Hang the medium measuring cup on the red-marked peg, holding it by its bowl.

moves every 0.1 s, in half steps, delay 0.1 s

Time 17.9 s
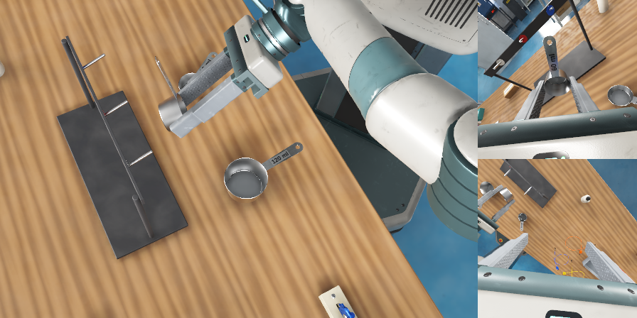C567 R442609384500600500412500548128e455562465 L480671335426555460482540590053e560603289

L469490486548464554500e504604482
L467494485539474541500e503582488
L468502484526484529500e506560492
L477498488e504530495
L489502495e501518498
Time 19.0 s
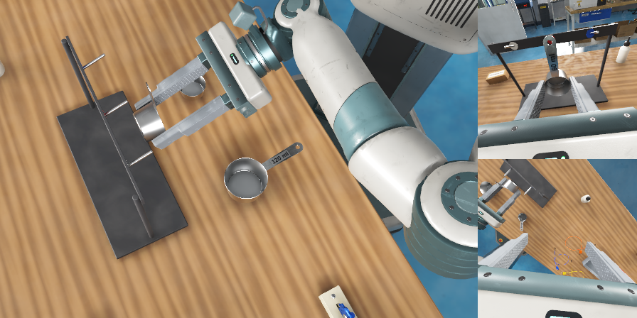C567 R442609384500600500412500548128e455562465 L471671332419541458454500589053e561625285

L472506485
L470508484
L473508486
L481506489
L486506492501500498500
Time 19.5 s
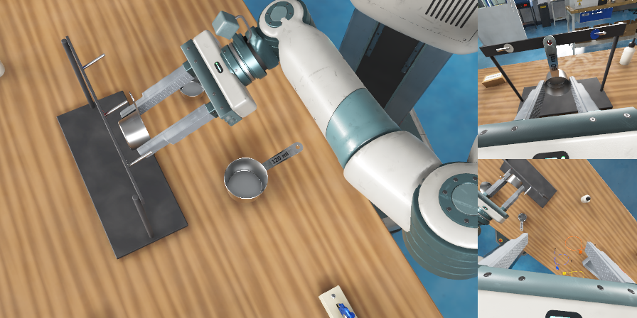C567 R442609384500600500412500548128e455562465 L465672328419541458454500589053e561626285

L486506492504498495500
L484508493505498494500
L484510493505500494500
L485510493502500495500e497498503
L491506496502500495500e497494503
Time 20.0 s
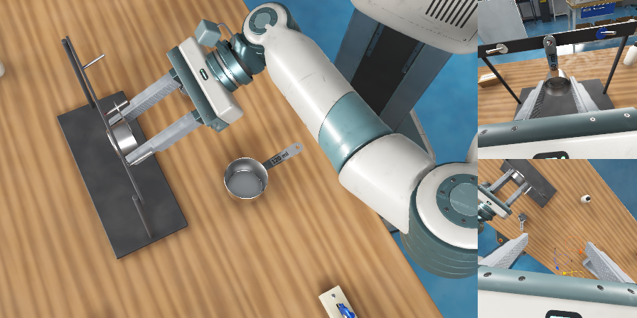C567 R442609384500600500412500548128e455562465 L461675326421545458453500588053e561627285

L496502498e497492503
L500500500
hold
hold
hold
L502498501500500500523
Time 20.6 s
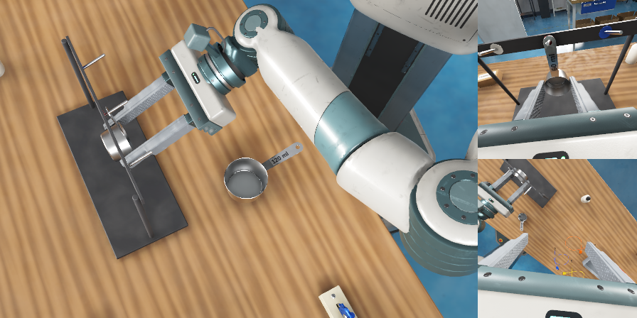C567 R442609384500600500412500548128e455562465 L460676326422547459453500588053e561626286

hold
hold
hold
L509494504
L520488509
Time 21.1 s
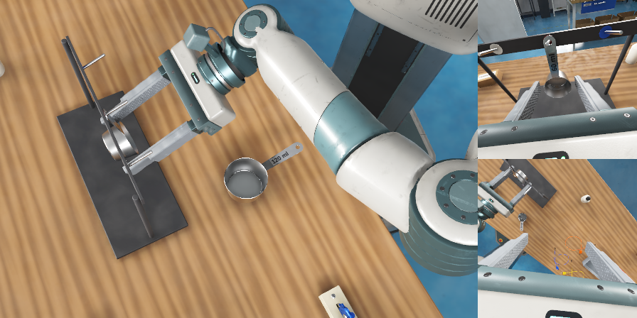C567 R442609384500600500412500548128e455562465 L460676326422547459453500588076e561626286

L537478516
L552468525
L562460532
L568456535e503474499
Re497500497 L564460533e499474502
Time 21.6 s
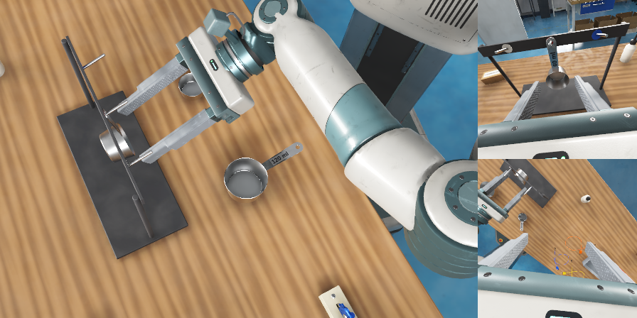C567 R442609384500600500412500548128e455562465 L467671330422547459453500588076e561624285

L554468526e499480502
L536476518e496486505
L520490509e496496505
L509494504e499498502
hold
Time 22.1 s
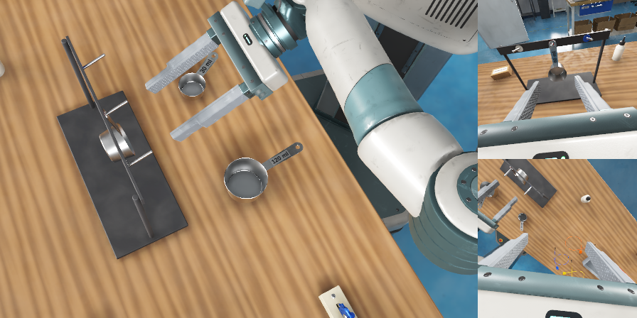C567 R442609384500600500412500548128e455562465 L477665335422547459453500588076e561620285

hold
hold
hold
hold
hold
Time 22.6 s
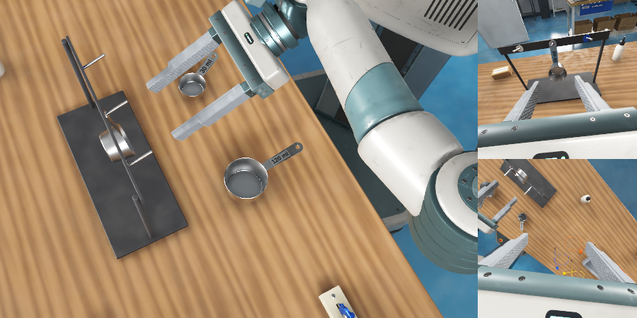C567 R442609384500600500412500548128e455562465 L477665335422547459453500588076e561619285

hold
hold
hold
hold
hold
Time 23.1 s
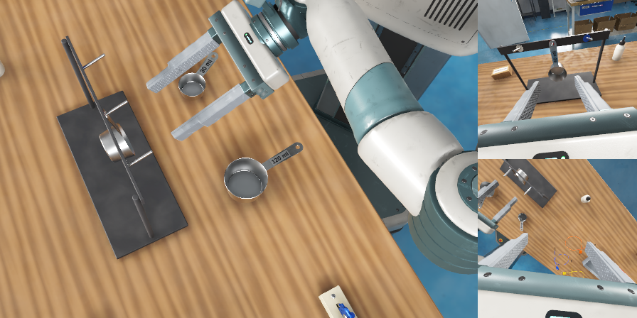C567 R442609384500600500412500548128e455562465 L477665335422547459453500588076e561620285

done
